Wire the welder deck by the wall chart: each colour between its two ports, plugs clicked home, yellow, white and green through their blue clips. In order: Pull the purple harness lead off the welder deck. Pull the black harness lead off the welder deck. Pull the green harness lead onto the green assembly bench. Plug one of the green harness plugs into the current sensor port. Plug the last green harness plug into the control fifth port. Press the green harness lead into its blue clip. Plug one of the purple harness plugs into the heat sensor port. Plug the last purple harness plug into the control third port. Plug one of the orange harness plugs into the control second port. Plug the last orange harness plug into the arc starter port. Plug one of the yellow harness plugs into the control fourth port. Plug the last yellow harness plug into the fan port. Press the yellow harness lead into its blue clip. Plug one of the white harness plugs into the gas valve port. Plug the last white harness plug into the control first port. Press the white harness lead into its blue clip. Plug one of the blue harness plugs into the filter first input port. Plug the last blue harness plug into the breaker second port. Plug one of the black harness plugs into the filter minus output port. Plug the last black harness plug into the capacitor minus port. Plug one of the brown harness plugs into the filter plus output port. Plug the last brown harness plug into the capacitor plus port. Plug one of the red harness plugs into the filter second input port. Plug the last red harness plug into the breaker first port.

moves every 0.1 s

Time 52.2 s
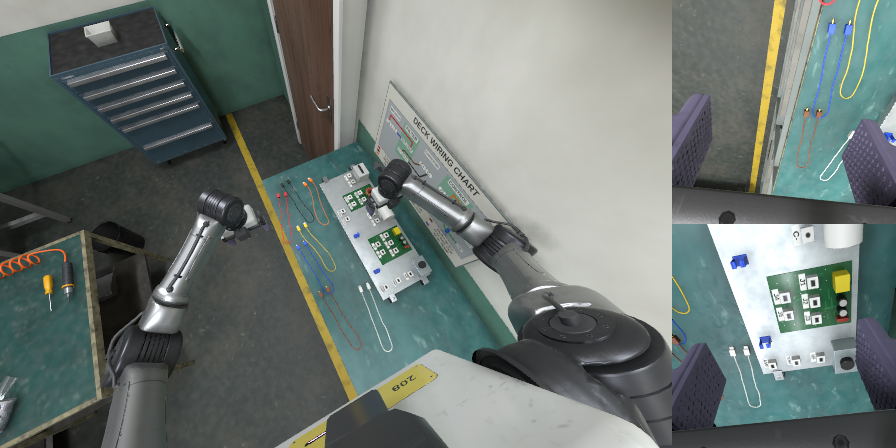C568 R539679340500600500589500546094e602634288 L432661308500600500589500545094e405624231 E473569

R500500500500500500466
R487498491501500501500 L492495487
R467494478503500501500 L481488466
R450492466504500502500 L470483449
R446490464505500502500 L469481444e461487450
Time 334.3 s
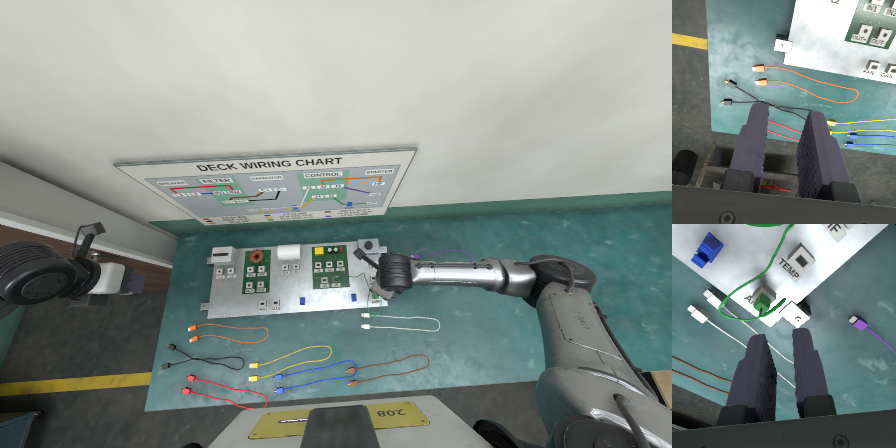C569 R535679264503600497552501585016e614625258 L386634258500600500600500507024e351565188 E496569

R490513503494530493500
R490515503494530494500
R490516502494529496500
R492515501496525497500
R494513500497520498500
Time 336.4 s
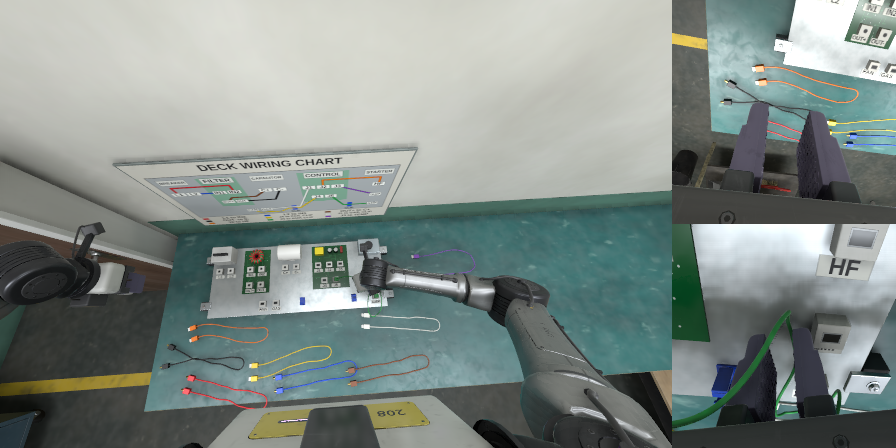C569 R527705268500600500594500535016e604639250 L386634258500600500600500507024e351565188 E496569

hold
R500504500
R500507500
R500509500
R500510500
R500509500
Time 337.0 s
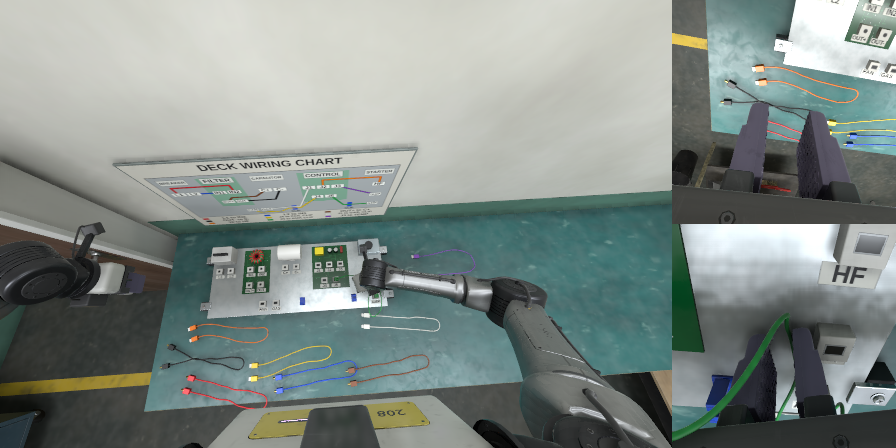C569 R527708268500600500594500535016e603640249 L386634258500600500600500507024e351564188 E496569

R500506499
R500503500
hold
hold
R500502500500500500484
hold
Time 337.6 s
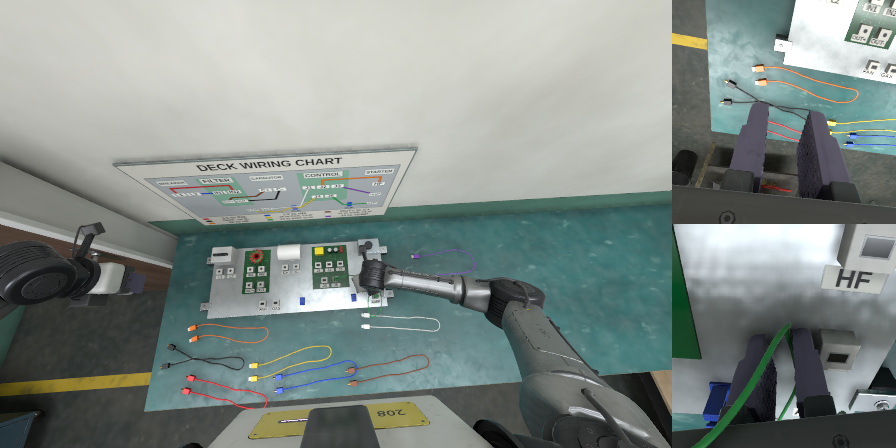C569 R526710268500600500594500535016e602640249 L386634258500600500600500507024e351565188 E496569

hold
hold
hold
hold
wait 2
R500495499500501500500
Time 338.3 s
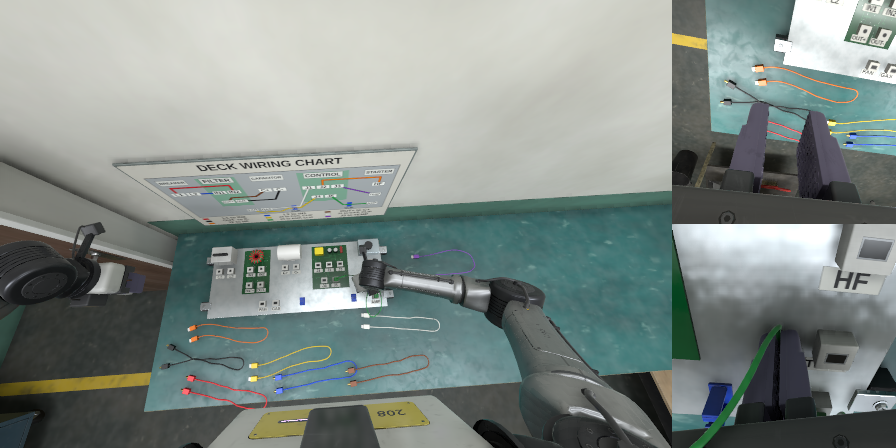C569 R527710268500600500594500534001e602640249 L386634258500600500600500507024e351565188 E496569

R499487498500504500500
R499478497500513500500
R499474496500522500500
R499478494500529500500
R498485494500533500500
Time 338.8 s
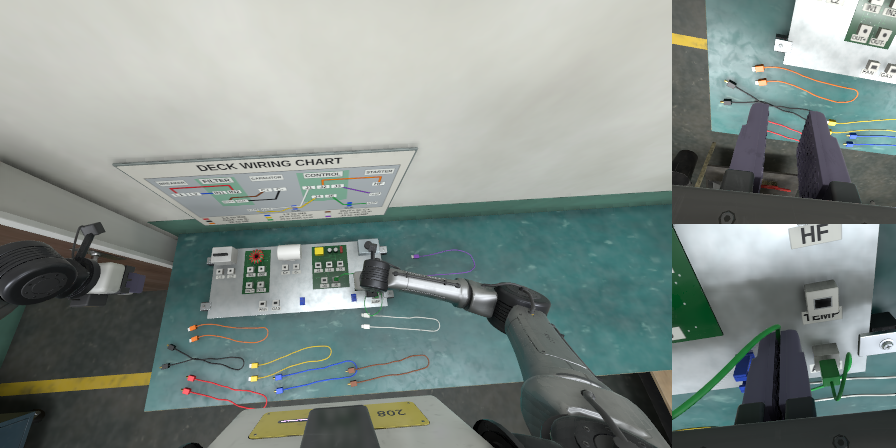C569 R526699266500600500600500501001e604641246 L386634258500600500600500507024e351564188 E496569

R497491493500536500500e498509485
R497494493500536500500
R498496493500536500500
R498498493500536500500
R498500492500536500500
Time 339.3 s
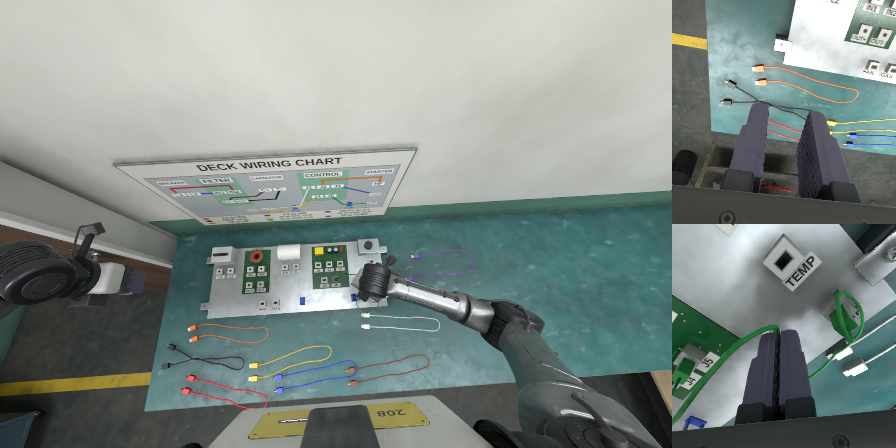C569 R525697262500600500580500440001e602647236 L386634258500600500600500507024e351564188 E496569

R497501492500536500500
R498502492500536500500e492511478
R497504492500535500500
R498506492500533500500
R497507491500531500500
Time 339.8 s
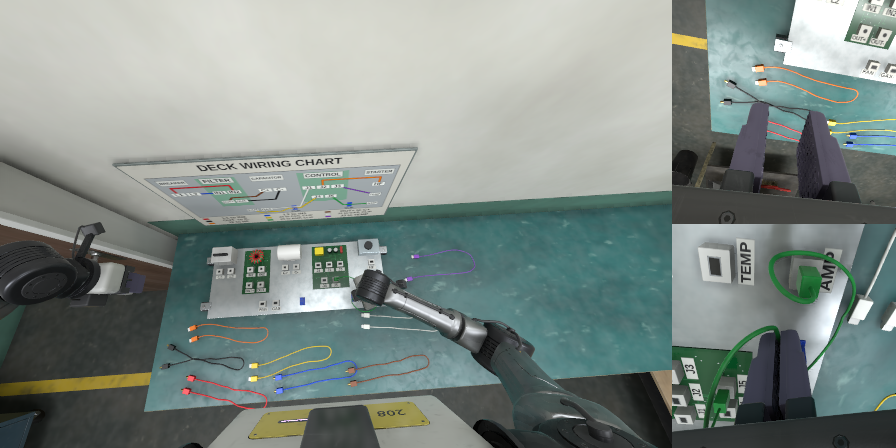C569 R524699258500600500530500405001e598653223 L386634258500600500600500507024e351565188 E496569

R498507492500525500500
R498507495500518500500
R499504498501510500500e497502494
hold
R500500500
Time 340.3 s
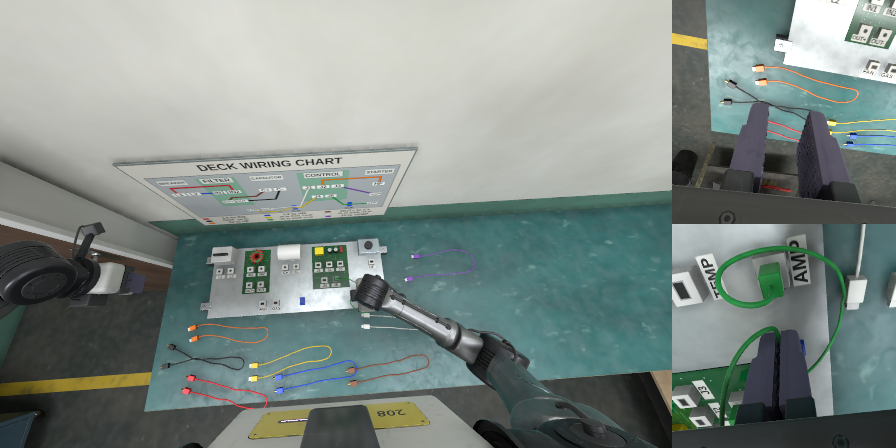C569 R523701256500600500507500400001e595655217 L386634258500600500600500507024e351565188 E496569

hold
hold
R500503500
R501506499
R500508498499500499500
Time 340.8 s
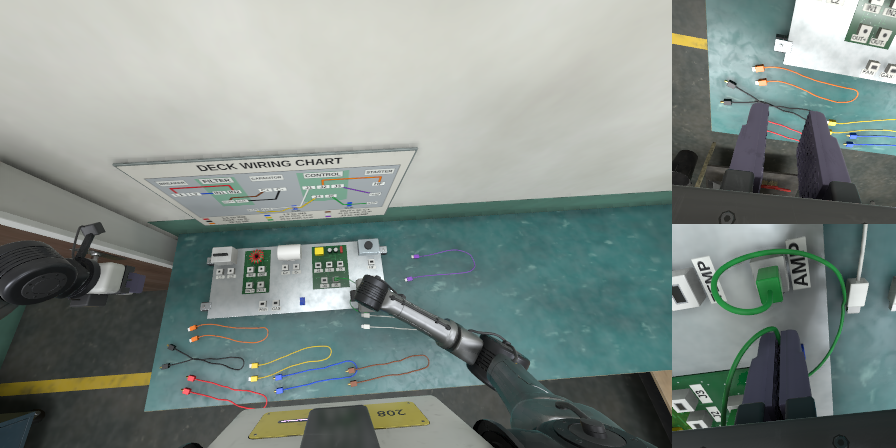C569 R523702256500600500507500400001e595655216 L386634258500600500600500507024e351565188 E496569

R500509499
R500510500
R500511500
R500511500
R500510500
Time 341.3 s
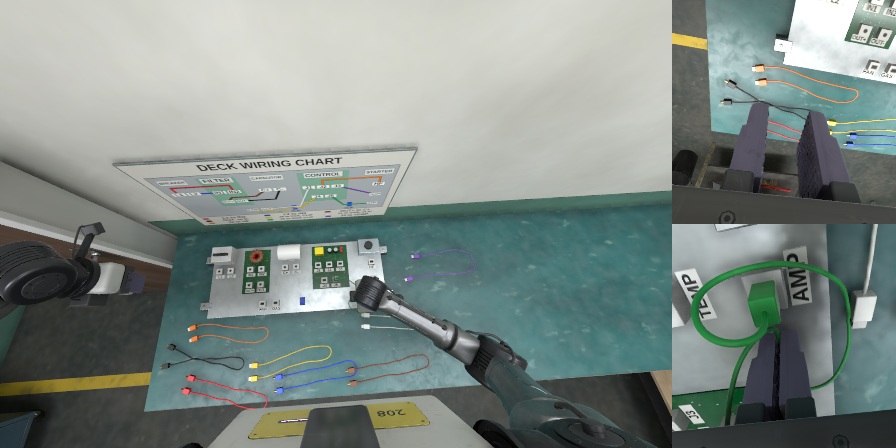C569 R523708256500600500507500400001e594656216 L386634258500600500600500507024e351564188 E496569

R500507497
R501504494
R500501495
hold
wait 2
R500500499500500500513
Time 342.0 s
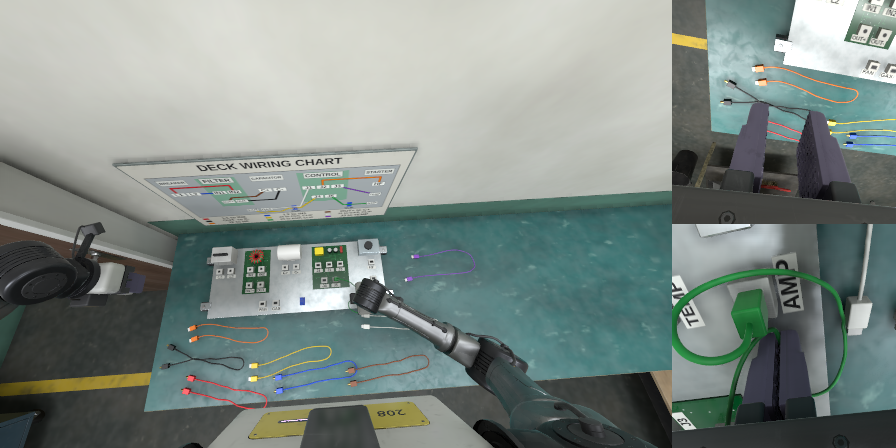C569 R523709254500600500507500400001e594656214 L386634258500600500600500507024e351565188 E496569

hold
hold
hold
R500501500
hold
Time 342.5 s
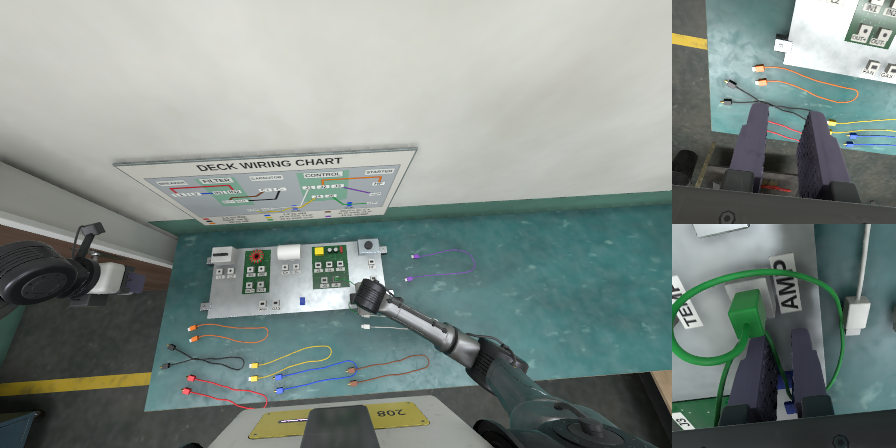C569 R523709254500600500507500400014e594656214 L386634258500600500600500507024e351564188 E496569

hold
hold
R500494500
R500487500
R500478500e504498505
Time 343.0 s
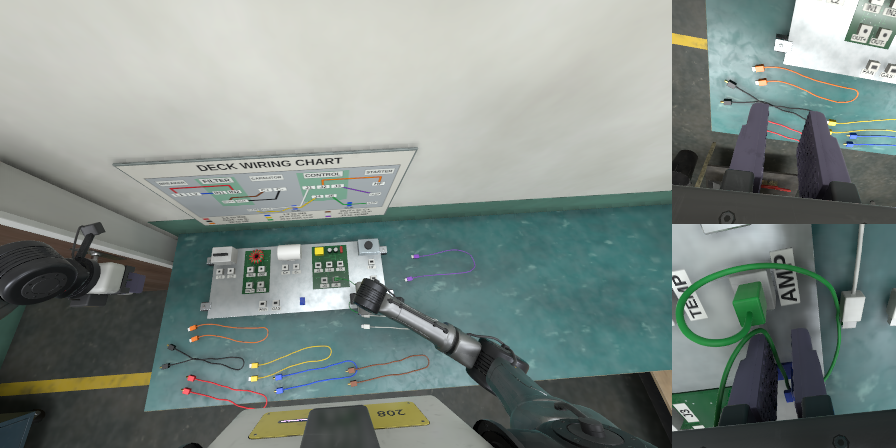C569 R523706254500600500507500400014e594656214 L386634258500600500600500507024e351564188 E496569

R496473500
R486472500
R476476499
R481486499
R493495499
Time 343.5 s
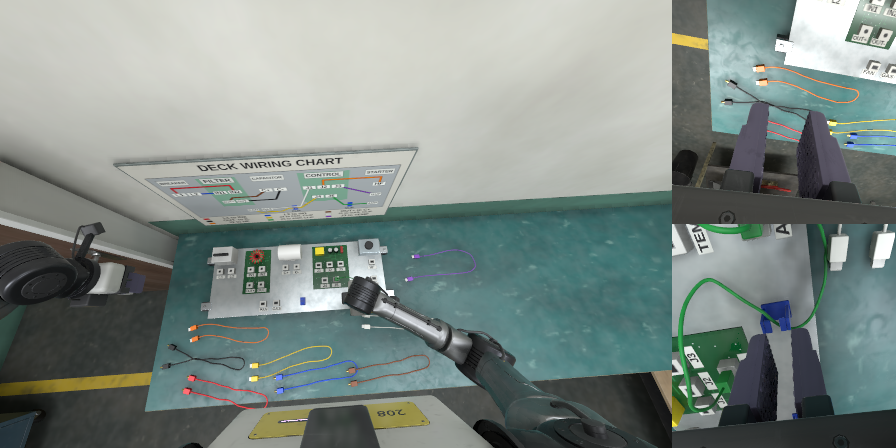C569 R516695254500600500507500400014e589657217 L386634258500600500600500507024e351565188 E496569

R501500499
hold
hold
hold
R500493500500500500514
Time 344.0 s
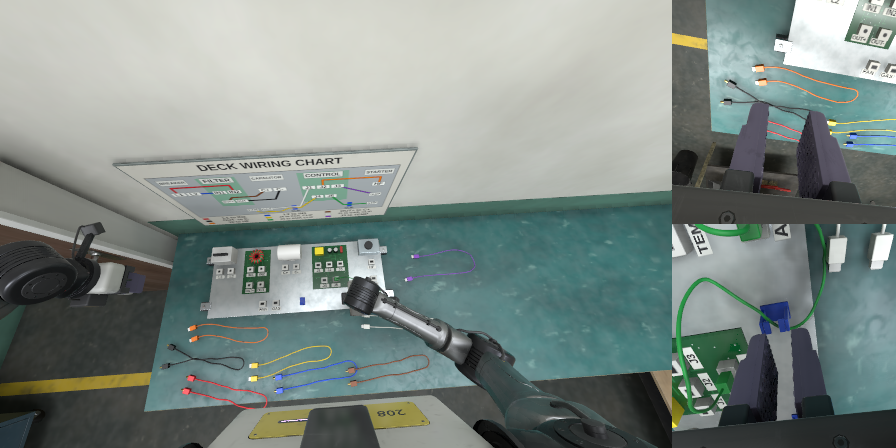C569 R516694253500600500507500400014e589657217 L386634258500600500600500507024e351564188 E496569

R501484501500500501500
R503474502500499502500e505497507
R508469503500499504500e511495507
R523472508499498512500
R538479513497496520500
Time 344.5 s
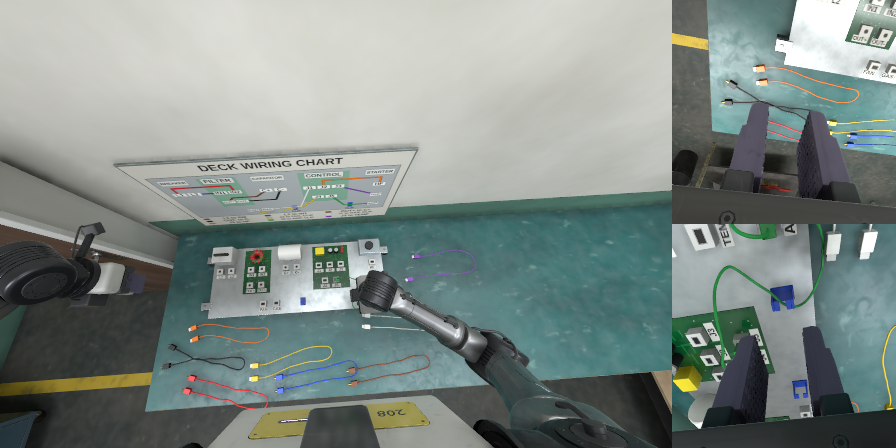C569 R522681256488599498510500400028e595655218 L386634258500600500600500507024e351565188 E496569

R552488517497494525500
R556494519497494527500
R558499520496495527500
R558501520496495525500
R557503521496496523500
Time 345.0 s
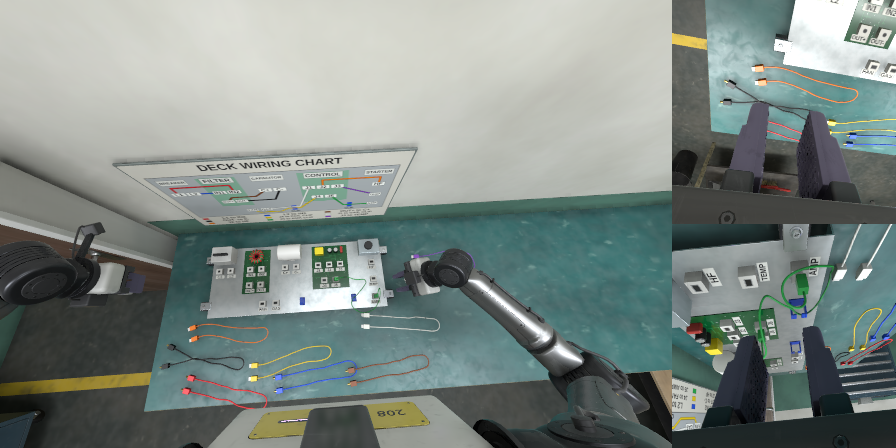C569 R548679265450586490519499402028e627635210 L386634258500600500600500507024e351564188 E496569

R556505520496496521500
R555509520496496520500
R552515519496496519500
R538527514496497517500
R522537508496497515500
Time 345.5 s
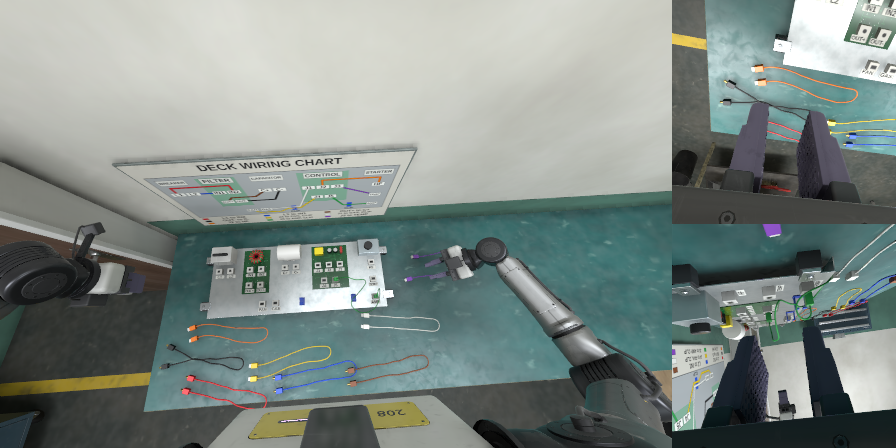C569 R577688275423560480526500403028e633629211 L386634258500600500600500507024e350565188 E496569

R506538502497497511500
R497530499498498506500
R495517498
hold
R499500500500499500500
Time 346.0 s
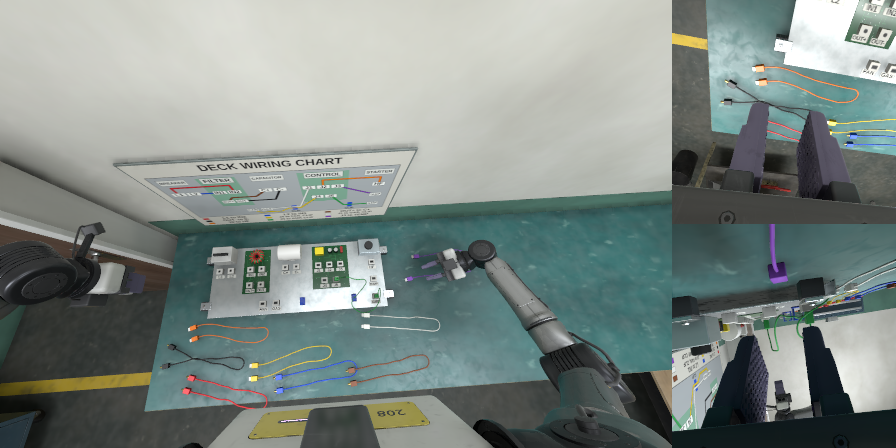C569 R577698275418553477527500404028e625636214 L386634258500600500600500507024e351565188 E496569

hold
hold
R492505497500501500500
R484511495
R478518493500502500500
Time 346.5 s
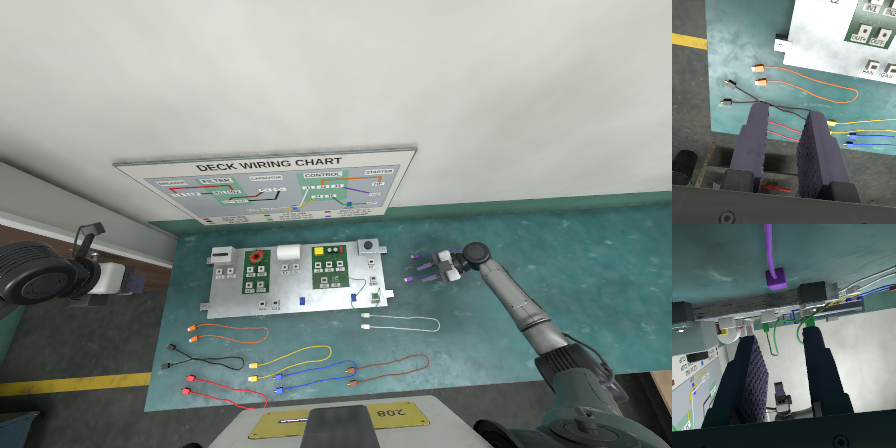C569 R572701274418553477527500404028e624638214 L386634258500600500600500507024e350565188 E496569

R478522494
R483523495500502500500
R489520497
R495515498
R499510500
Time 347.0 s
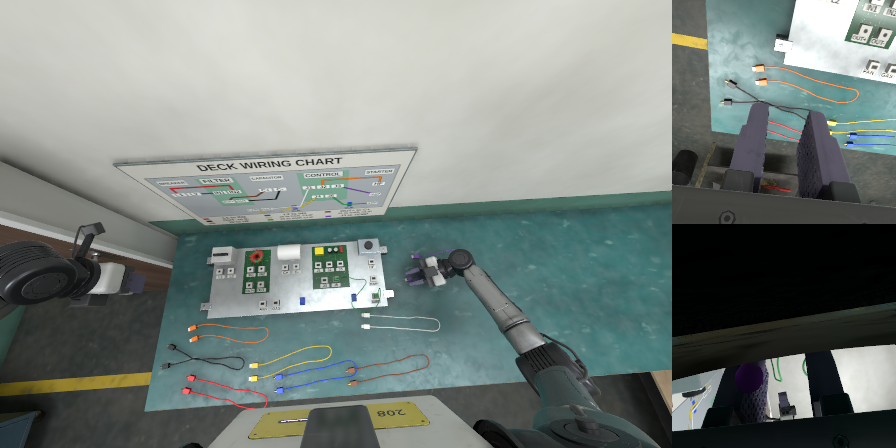C569 R566711272418552479525500403028e617643213 L386634258500600500600500507024e351565188 E496569

R500506500
hold
hold
R500504500500501499472
hold
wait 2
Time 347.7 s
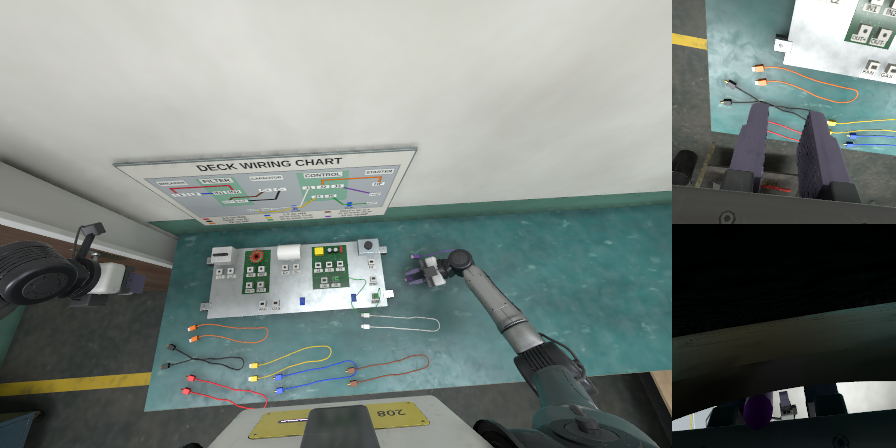C569 R566711272417552479524500403019e616644214 L386634258500600500600500507024e350565188 E496569

R500504499
hold
hold
hold
R498496499501500497500
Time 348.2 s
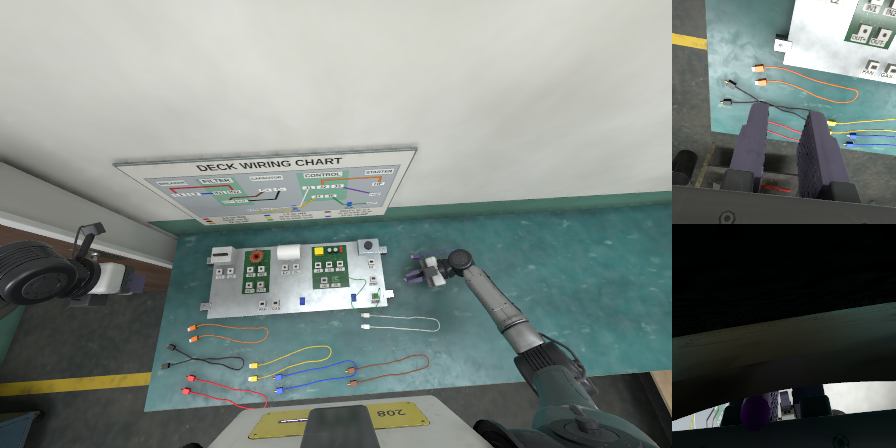C569 R566711272417552479524500403013e616644214 L386634258500600500600500507024e350565188 E496569

R497488499502500494500
R495475499502500492500
R494466499502500491500
R491459499503500488500
R488456498504499485500
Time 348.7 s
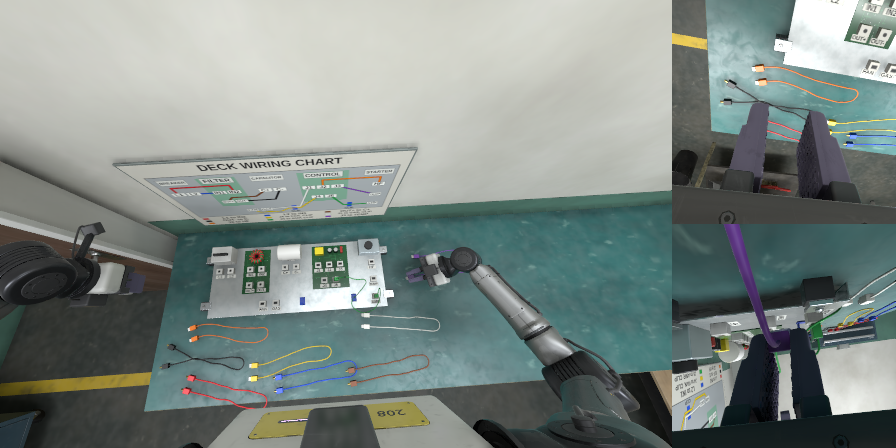C569 R563698272427565482524500403013e625637210 L386634258500600500600500507024e351564188 E496569

R485457498505496479500
R482462497507493475500e509489517
R479473496509490472500
R478485494510487471500
R479495495512485472500
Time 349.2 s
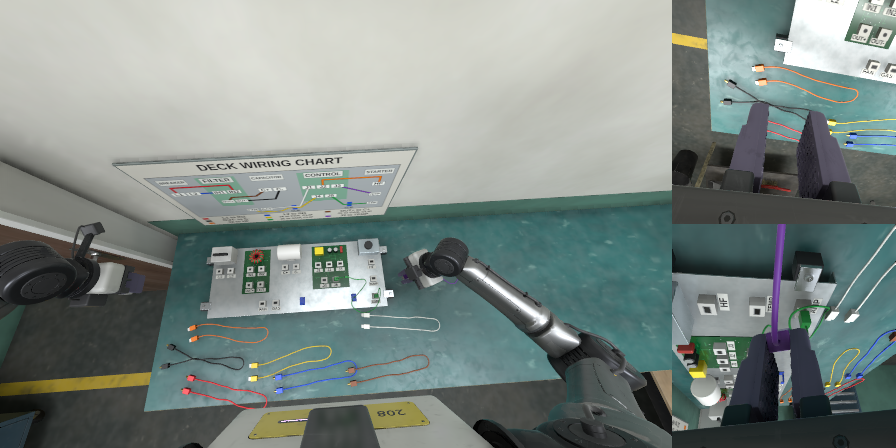C569 R553681269470595487541500409013e628633219 L386634258500600500600500507024e351564188 E496569

R481500496514484473500
R481504495515482475500
R481506495515479477500
R483509496516476480500
R484512497516474483500
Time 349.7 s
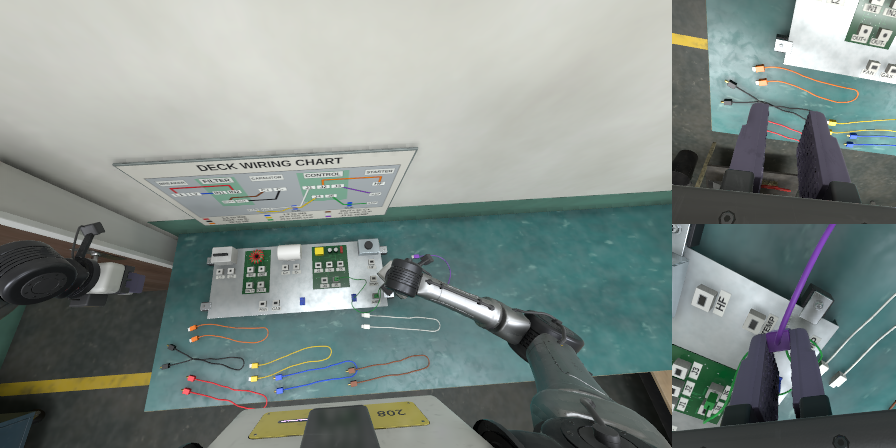C569 R543684267511599512571501430013e615642230 L386634258500600500600500507024e351565188 E496569

R485515498515472487500
R486516499514471490500e493501509
R487517500514470493500e499497508
R488518502513469495500
R490519503512469497500
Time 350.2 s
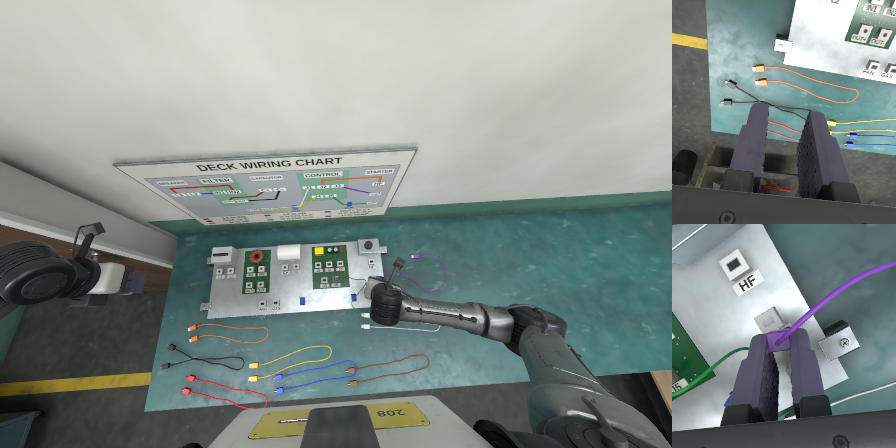C569 R537692267512591540596500471013e611642234 L386634258500600500600500507024e351565188 E496569

R492518505510472498500
R495515506507477499500
R496511506505483500500
R498506504503491501500
R500502501501497501500
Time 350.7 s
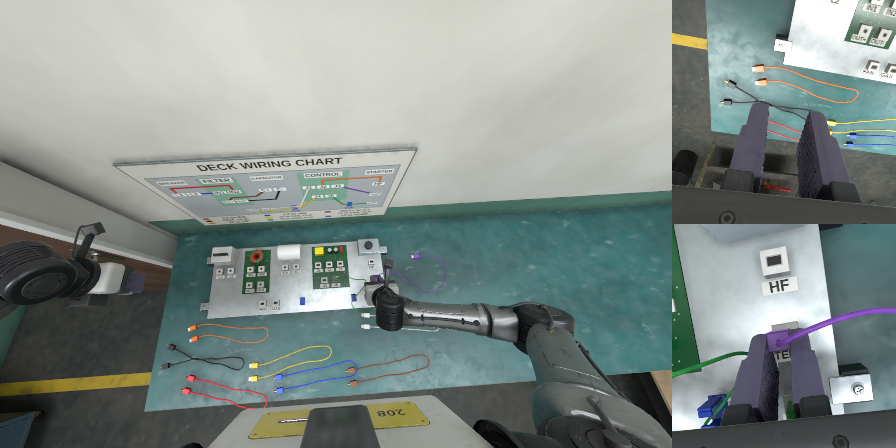C569 R534699269496585553600500507013e614640235 L386634258500600500600500507024e351565188 E496569

R500500500
Re500498504
hold
hold
R500505500
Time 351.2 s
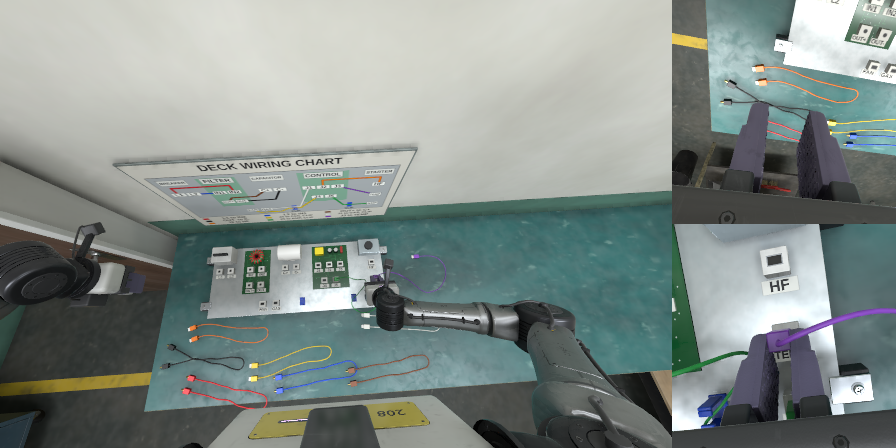C569 R534699269496585553600500507013e614639236 L386634258500600500600500507024e351565188 E496569

R500510501
R500510500
R500508500
R500507500
R500506500
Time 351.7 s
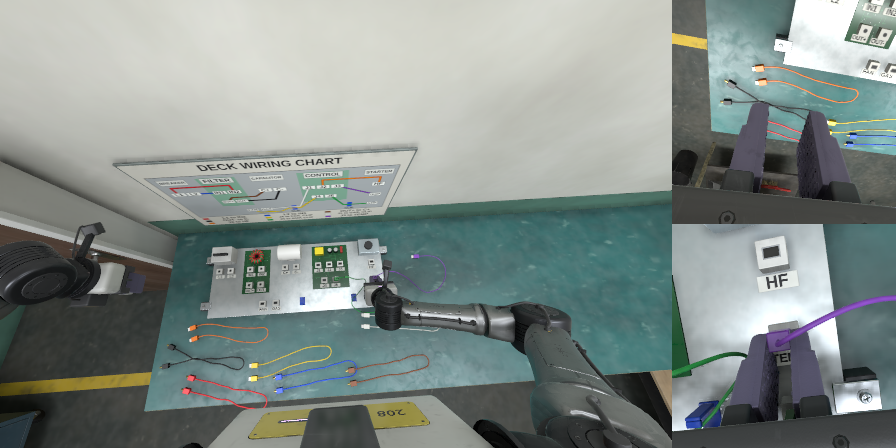C569 R534703269496585553600500507013e613640235 L386634258500600500600500507024e351564188 E496569

R501505501500500499500
R500506501
hold
R500505501499500500500
hold
hold
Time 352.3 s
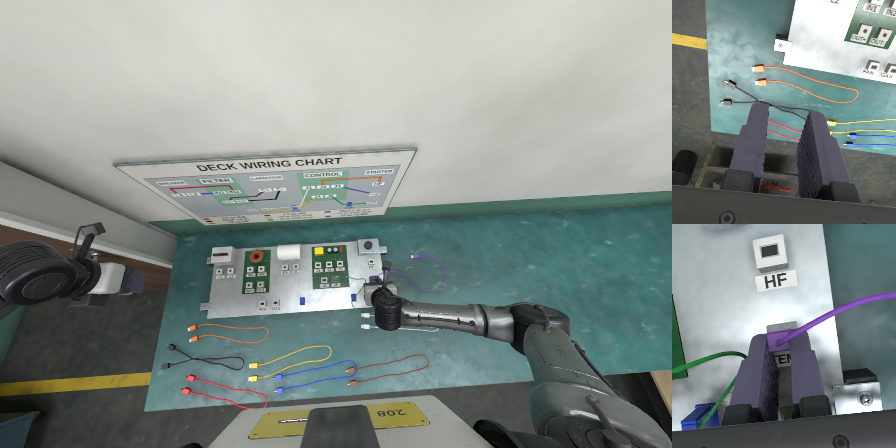C569 R534704269496585553600500507013e613641235 L386634258500600500600500507024e351565188 E496569

R500508501
R500512500
R500511500
hold
R500503500
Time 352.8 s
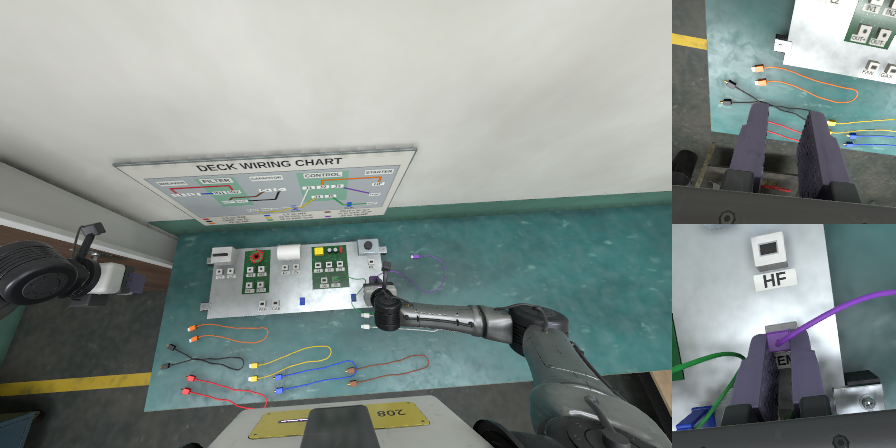C569 R534706269496584554600500507013e612641234 L386634258500600500600500507024e350565188 E496569

R500499500
R500498500
hold
hold
R500498500500500500515
hold
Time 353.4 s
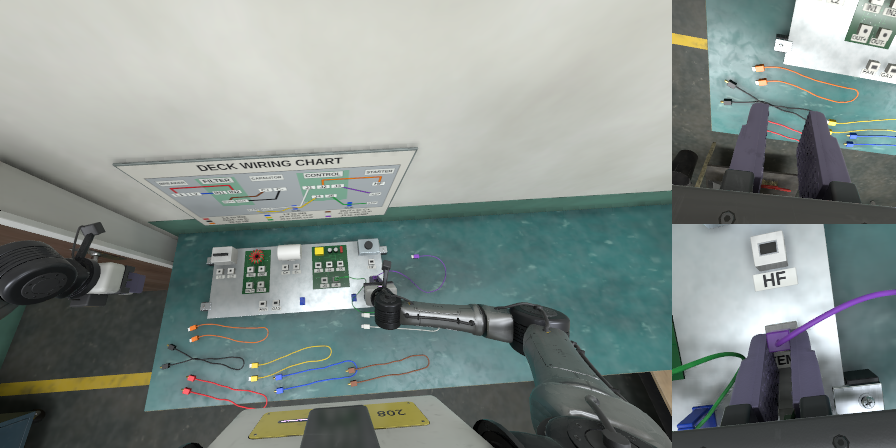C569 R534705269496585552600500507013e613641235 L386634258500600500600500507024e351564188 E496569

hold
hold
hold
hold
R500497498
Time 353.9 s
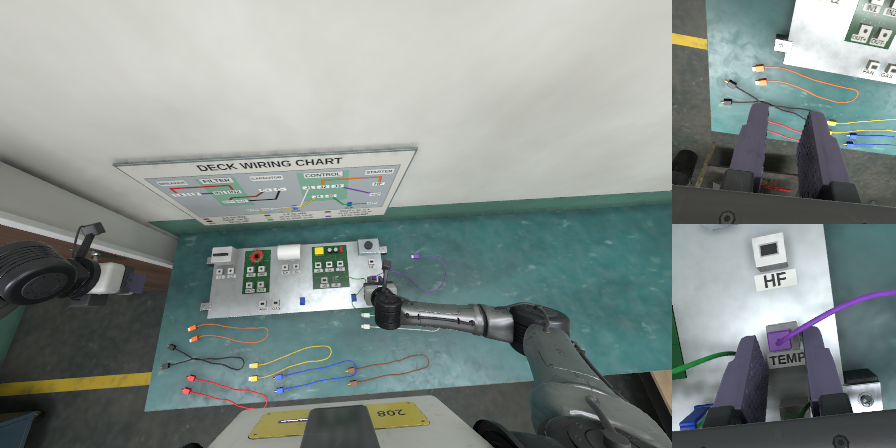C569 R534705269496585552600500507028e613641235 L386634258500600500600500507024e351565188 E496569

R501491495
R502481491499501500500e506496501
R504472488498503500500e508494501
R508465490494507500500e509492503
R512460495489511500500e509489505
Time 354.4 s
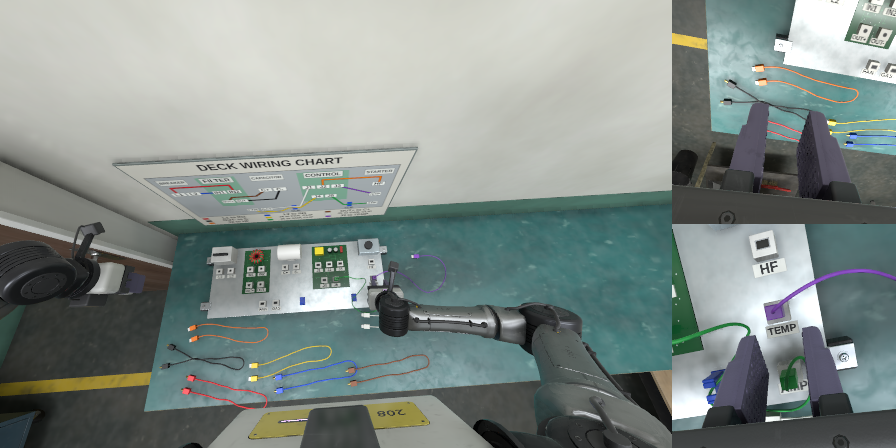C569 R536692264499588547600500501028e616638235 L386634258500600500600500507024e351564188 E496569

R519464503483516501500e511486509
R525473511479521502500
R529484516477524504500
R531491518477524506500
R532495520477524508500
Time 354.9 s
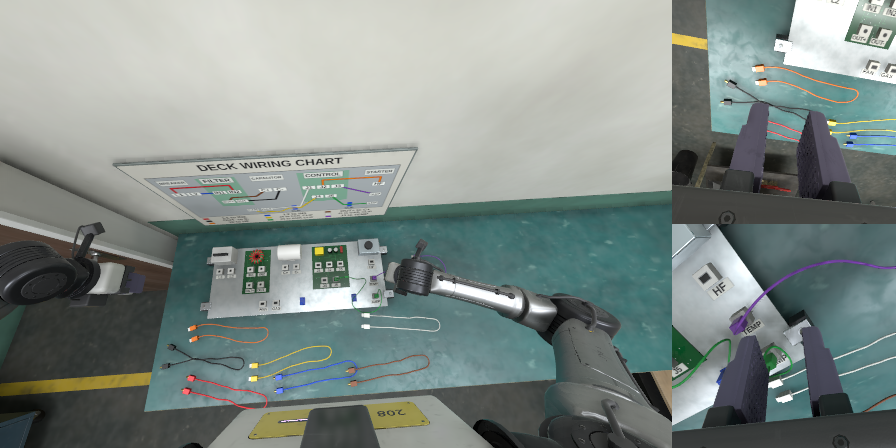C569 R550681271504599510593500463028e624630238 L386634258500600500600500507024e351564188 E496569

R533497520478524510500
R533498520479524512500
R533500519480524514500
R533501520482524516500
R533503520484524517500
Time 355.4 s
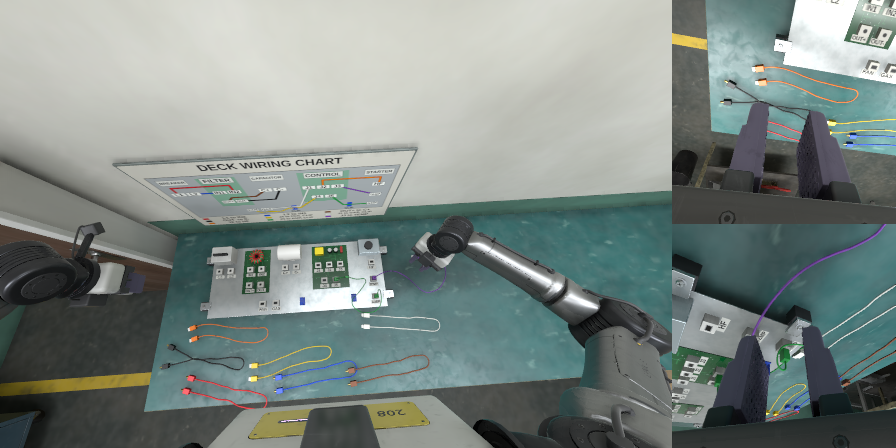C569 R567681281477595478569500428028e633620236 L386634258500600500600500507024e351564188 E496569

R532505519485524519500
R531507518486524520500
R529510517488524521500
R527514516490524521500
R523519514492523521500
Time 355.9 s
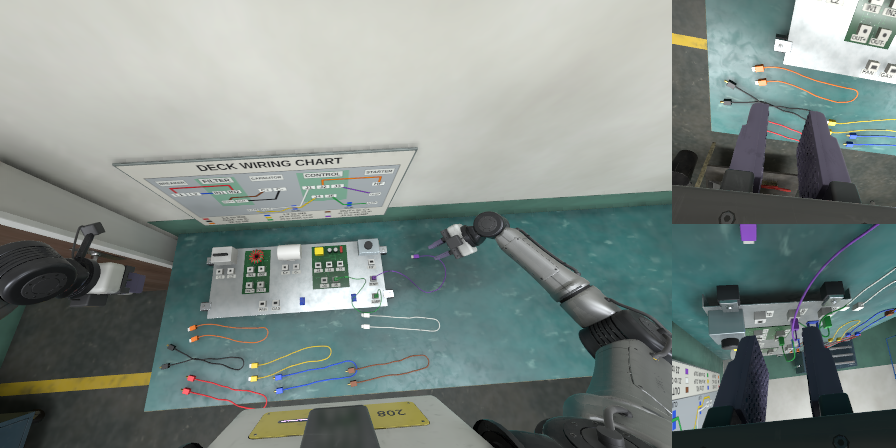C569 R582686291435573478532500405028e636619230 L386634258500600500600500507024e351564188 E496569

R517524512494522521500
R509527508497518518500
R501528504498513513500
R497521502499508508500
R497511501
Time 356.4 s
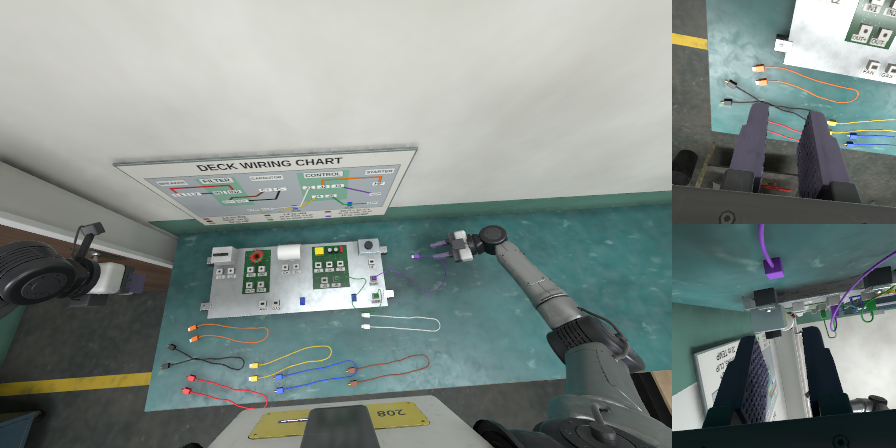C569 R585698294415553493507499400028e628630227 L386634258500600500600500507024e351564188 E496569

hold
hold
hold
hold
R492505499
R484511499500501500500
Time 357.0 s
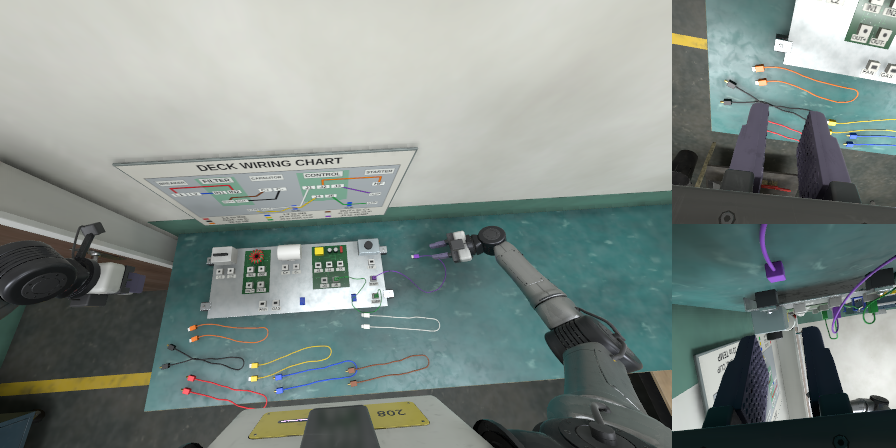C569 R585698294416553493507500400028e627631227 L386634258500600500600500507024e351564188 E496569

R477518499
R478523499500501500500
R483523499501501500500e486511505
R489520499
R496515500
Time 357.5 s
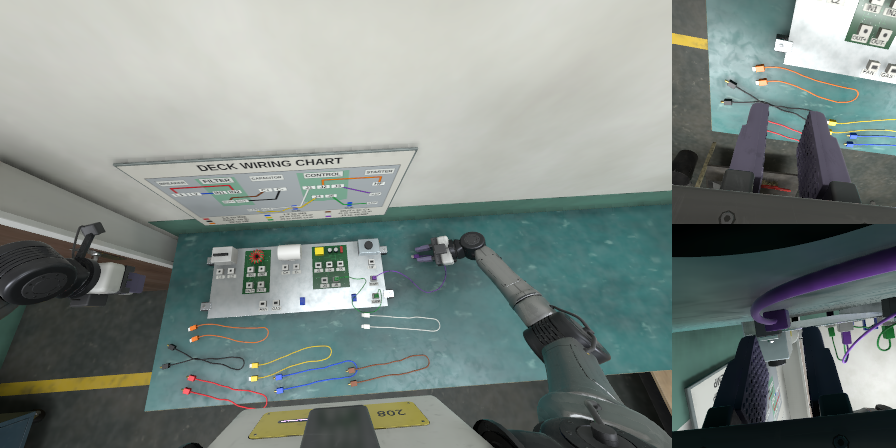C569 R575709293415553495506500400028e620637229 L386634258500600500600500507024e351564188 E496569

R499511500
hold
R500503500
hold
hold
R500503500500500499472
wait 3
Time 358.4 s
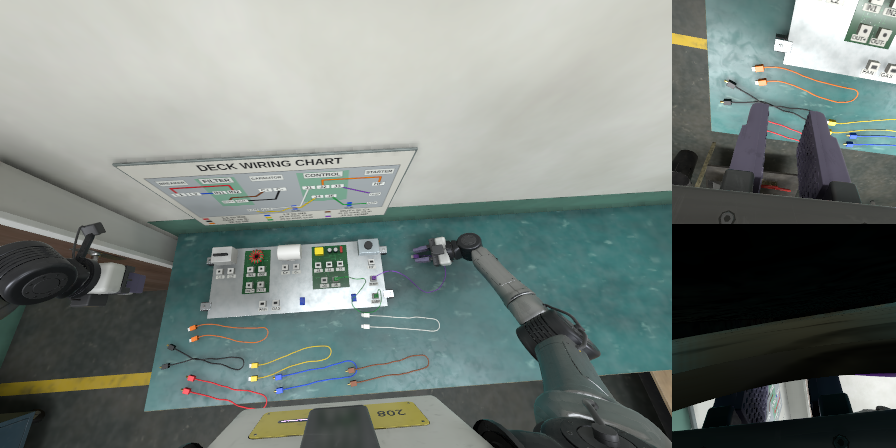C569 R575711293415553495506500400028e618638230 L386634258500600500600500507024e350565188 E496569

hold
hold
hold
hold
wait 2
R498496498500497498500
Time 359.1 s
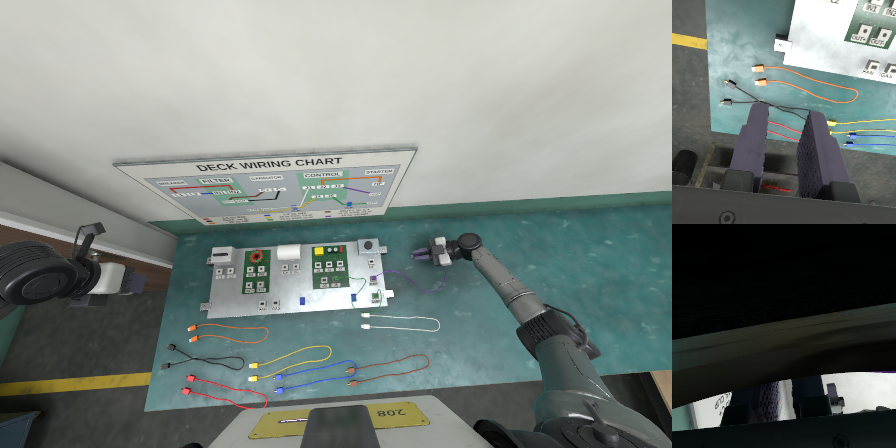C569 R575711293415553495506500400013e618638230 L386634258500600500600500507024e351565188 E496569

R496488495501493496500
R495476492501488495500
R494469489501485493500
R492464486502482491500
R489461482503480489500
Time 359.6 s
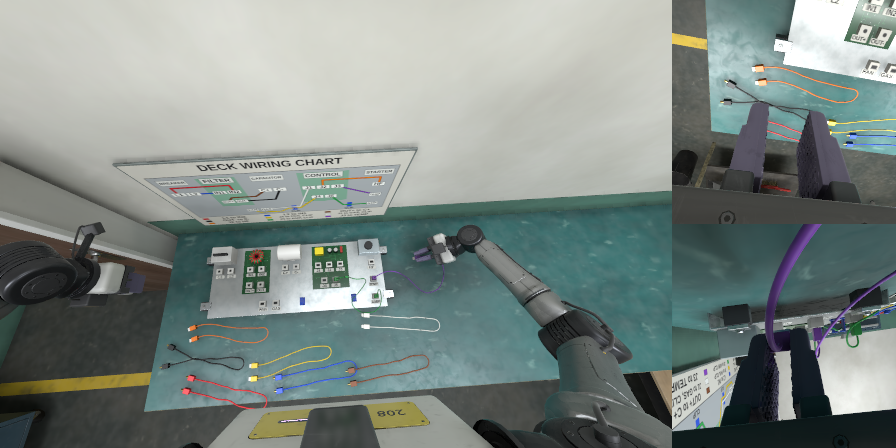C569 R572701290423561482524500403013e627630230 L386634258500600500600500507024e351564188 E496569

R486459479505478487500
R482457477507477485500
R473460476510477482500
R463464477513479480500
R451473481517482478500
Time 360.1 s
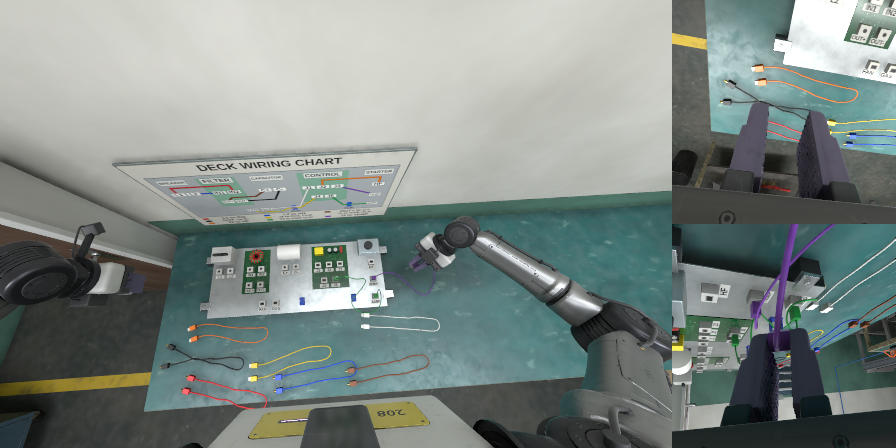C569 R560679277458585467562500422013e633620234 L386634258500600500600500507024e350565188 E496569

R444483486519486478500
R438493493520492478500
R438501500520497480500
R440509508519502481500
R443516513518504483500
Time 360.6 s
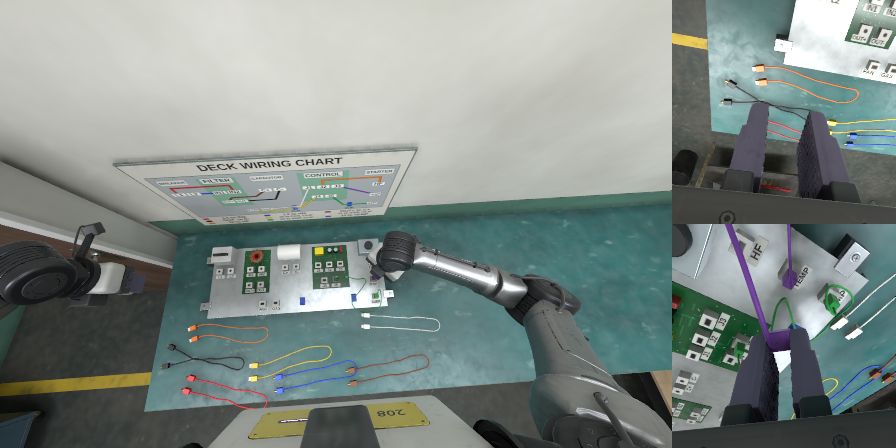C569 R533675274494600493572500430013e608636250 L386634258500600500600500507024e351565188 E496569

R449522514518497484500
R457525511518487485500e445510522
R469525507516477487500e462501519
R479522504514472490500e478497514
R486521502513469493500e490496510
